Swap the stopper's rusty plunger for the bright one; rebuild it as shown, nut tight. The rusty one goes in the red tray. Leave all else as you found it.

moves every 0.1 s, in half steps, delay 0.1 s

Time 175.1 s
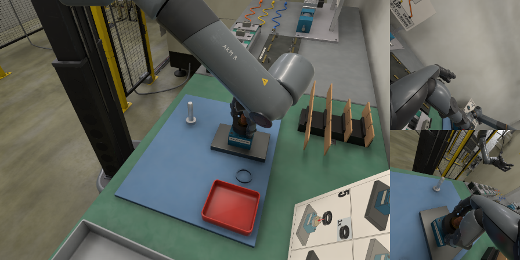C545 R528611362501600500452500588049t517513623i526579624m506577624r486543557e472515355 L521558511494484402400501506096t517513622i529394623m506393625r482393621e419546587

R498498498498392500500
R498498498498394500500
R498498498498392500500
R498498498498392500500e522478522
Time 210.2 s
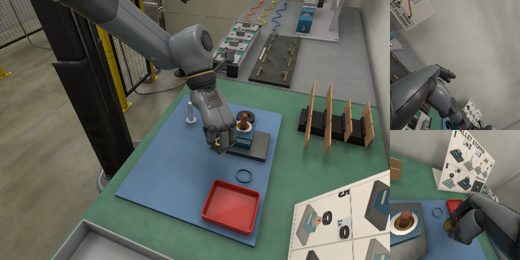C545 R510612342499600500535501406018t517529623i525565625m506562624r486543556e441503341 L521558511493484402400501506096t517513622i529394624m506393625r482393621e419546587

R498552500500508500500
R498534502
R498516502
hold
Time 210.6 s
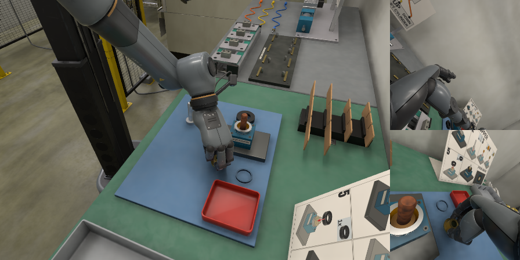C545 R510622342499600500530500405018t517529623i525565625m506562624r486543556e446508342 L521557511493484402400501506096t517513622i529394624m506393625r482393621e419546587

hold
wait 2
R500500500
R500504500
R500508500
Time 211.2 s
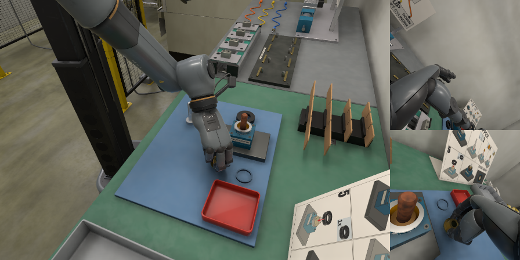C545 R510623342500600500530500405018t517529623i525564625m506562624r486543556e446508342 L521557511493484402400501507096t517513622i529394623m506393625r482393621e419546587

R500498500
hold
hold
hold
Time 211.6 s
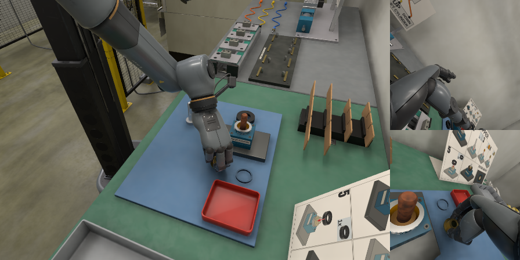C545 R510623342500600500530500405018t517528623i525564625m506561624r486543556e446508342 L521558511493484402400501507096t517513622i529394624m506393625r482393621e419546587

hold
hold
R500500500t502515496i499490497m500495498
Rt501506499i500496499m500498499
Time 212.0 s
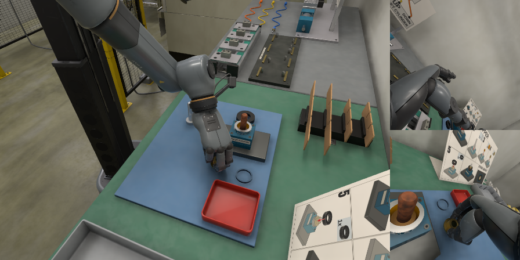C545 R510623342500600500530500405018t517528623i525564625m506561624r486543556e446508342 L521557511493484402400501507096t517513622i529394624m506393625r482393621e419546587

Rt500499500i500501500m500501500
hold
Rt500499500i500502500m500502500
Rt500499500i500502500m500502500
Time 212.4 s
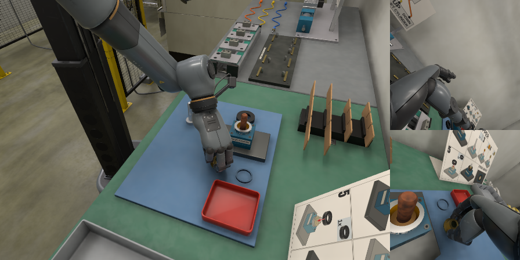C545 R510623342500600500530500405022t516526623i525566625m506563624r486543556e446508342 L521557511493484402400501507096t517513622i529394624m506393625r482393621e419546587

Rt500496500i500505500m500505500r500500501
R500500500t501492500i501508500m500509501r500499505
Ri501506500m500508501r500497506
Rt500497500m500505500r500498507
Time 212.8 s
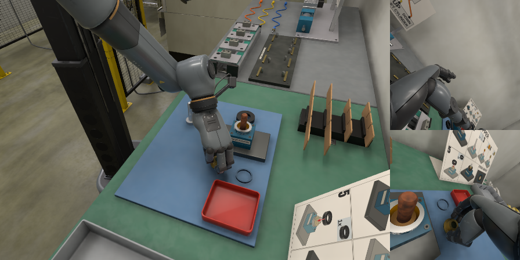C545 R510623342500600500530500405037t517519623i526574625m506571625r487541560e446508342 L521557511493484402400501507096t517513622i529394624m506393625r482393621e419546587

Rr500499505
Rt500501500m500501500r500500504
Rm500501500
Re490508496
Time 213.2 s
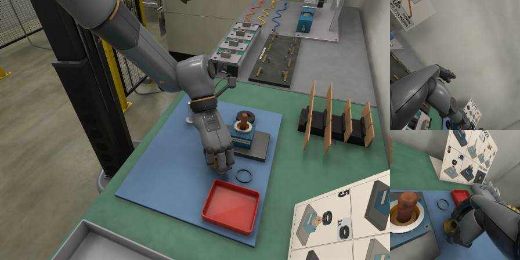C545 R510623342500600500530500405038t517519623i526574625m506574624r487540566e446508342 L521557511493484402400501507096t517513622i529394624m506393625r482393621e419546587

Re482520494
Re476524492
Re474528492
Re476526492
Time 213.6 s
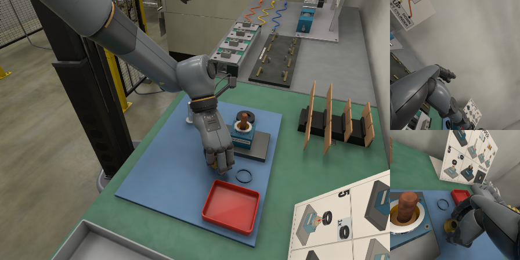C545 R510623343500600500530500405038t517519623i526574625m506574624r487540566e441513340 L521557511493484402400501507096t517513622i529394624m506393625r482393621e419546587

Re476526494 Le502500500
Re476526496 Le502500500
Re478528498
Re476530498 Le500502500
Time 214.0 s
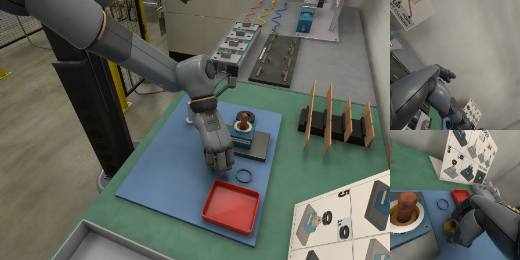C545 R510623343499600500530500405038t517519623i526574625m506574624r487540566e436519340 L521557511493484402400501507096t517513622i529394624m506393625r482393621e419545587

Re474532498
Re474536500
Re474536502
Re474542504
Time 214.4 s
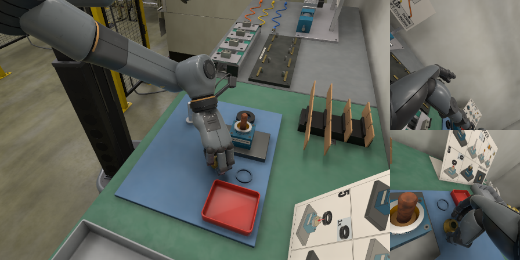C545 R510623343499600500530500405038t517519623i526574625m506574624r487540566e430526340 L521557511493484402400501507096t517513622i529394624m506393625r482393621e419546587

Re470540504
Re470546508
Re468554512
Re466558516
